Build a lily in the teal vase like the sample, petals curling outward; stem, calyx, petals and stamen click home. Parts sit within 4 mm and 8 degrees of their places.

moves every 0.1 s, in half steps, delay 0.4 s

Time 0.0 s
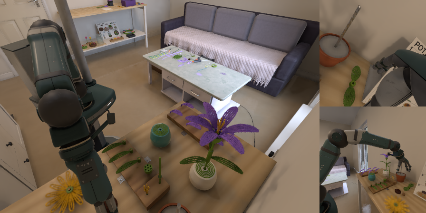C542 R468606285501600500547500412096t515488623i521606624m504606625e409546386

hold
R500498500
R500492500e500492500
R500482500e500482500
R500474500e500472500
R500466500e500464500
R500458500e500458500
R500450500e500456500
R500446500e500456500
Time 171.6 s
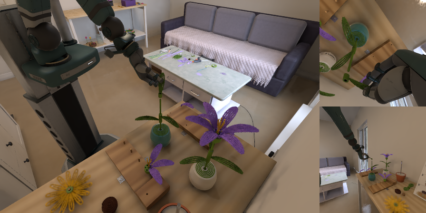C542 R499582374579520442503593536000t515540624i524554625m507555625e403478417

R500506502
R500512502
R500514502
R498512500
R498512500
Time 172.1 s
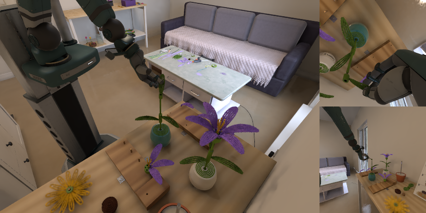C542 R499583374579520442503593536000t515540624i524554625m507555624e404479417

R498512500
R500510500
hold
hold
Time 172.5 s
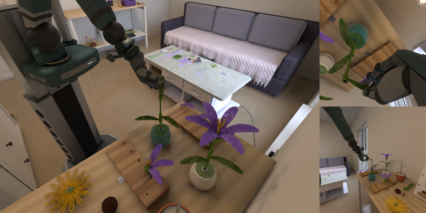C542 R499586374579520442503593536000t515540624i524554625m507555625e406480416

hold
Rt501505498i499497499m499497498
Rt499500500i500499500m500499500
Rt500498500i500502500m500502500
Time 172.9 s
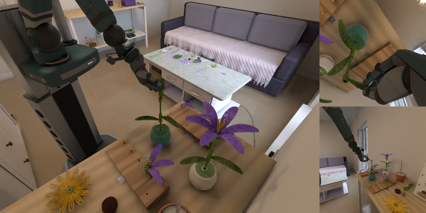C542 R499587374579520442503593536000t515540624i524554625m507555625e407480416

Rt500496500i500504500m501505500
Ri500504500m500504500
Ri500504500
Rt500498500
hold
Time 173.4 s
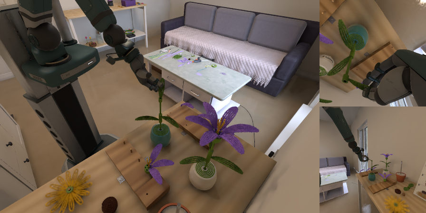C542 R499587374579520442503593536004t515537624i524556625m507557625e407480416

hold
hold
R498502500498498500500
R498506500494494500500
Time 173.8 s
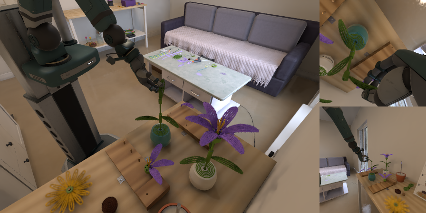C542 R499587374579520442503593536010t515534624i524560625m507560625e407480416

R498512498488492498500
R500516498484488496500
R500524498486488498500t501499500
R500534498490492498500
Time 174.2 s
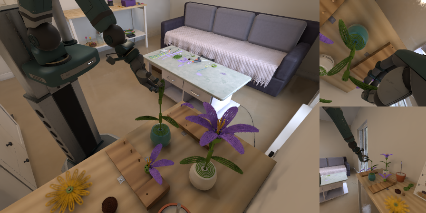C542 R499588374580519444502594534011t515534624i524560625m507560625e408480416

R500542498494496498500
R500548500m500501500
R498544500
R498536500
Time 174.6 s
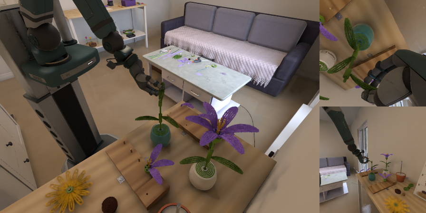C542 R499592374585512448502597525011t515533624i524560625m507560625e413482414

R500524500
hold
hold
hold
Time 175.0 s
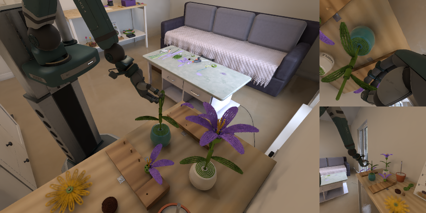C542 R499602374585511448502597524012t515533624i524560625m507561625e420487411

hold
Rt500487500i500513500m500512500
Rt500483500i500517500m500517500
hold
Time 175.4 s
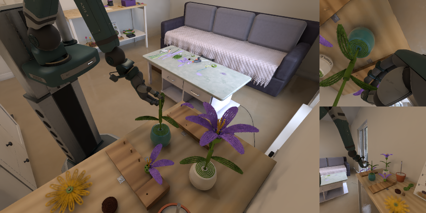C542 R499603374585511448502597524012t515533624i524560625m507561625e421488410

Rt500493500
hold
hold
hold
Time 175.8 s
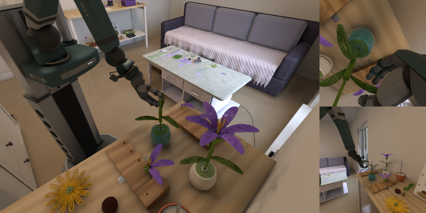C542 R499603374585511448502597524041t515519624i524575625m507576625e421488410

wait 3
R492498504
R480496512
R472492518502500502500
R468492522506500506500
R476492520512504512500
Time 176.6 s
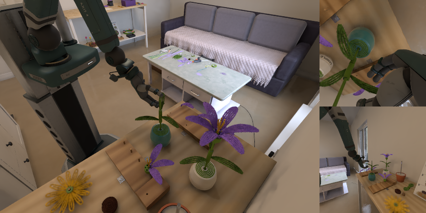C542 R499602374585511449502597524046t515516624i524577625m507578625e421488410

R488492514518508520500
R496492510524512526500
R498492510524514528500
R500494510524516528500
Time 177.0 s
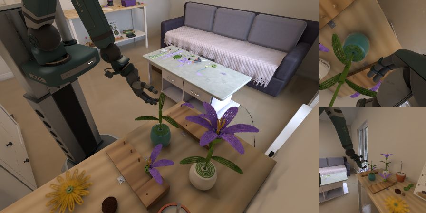C542 R493601378584517448498596528046t515516624i524577625m507578625e416484413

R500494510522516528500
R500494510522518530500
R500494510520518530500
R502500510518518528500
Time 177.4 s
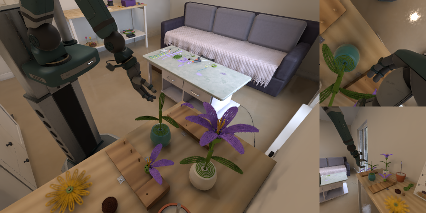C542 R492601380573541445484588544046t515516624i524577625m507578625e411482415

R502510508514514526500
R500522506510510518500
R500534502
R500530500
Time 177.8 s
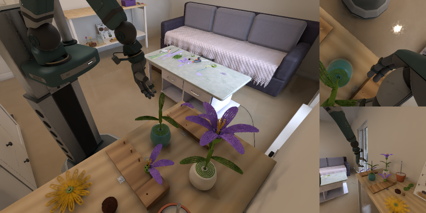C542 R491600382555562444473576559046t515516624i524577625m507578625e413483415

R500516500500500500500
R504504500
R512500502
R518500502500498500500
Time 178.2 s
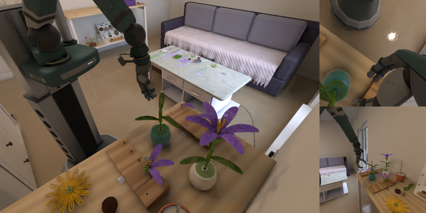C542 R491606383547568445470572563046t515516624i524577625m507578625e419486414

R522500500
R522500500500498500500
R522500500
R516500500500498500500
